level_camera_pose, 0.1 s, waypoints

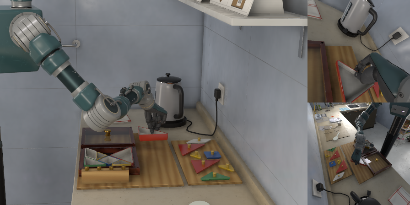R 9 666 1936, 1 100 1, 63 -1 77, 0, tips 15 41 124, 23 52 126, 7 52 124, -10 40 59, -21 40 54. Base. Camera 744, 0 27 96, 100 -2 0
R502666734501600501563499577000t500500500i500500500m500500500r500500500l500500500 B500500500

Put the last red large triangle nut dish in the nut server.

R498664731501600501563499577000t506540475i494477488m498481488r499502497l500501498
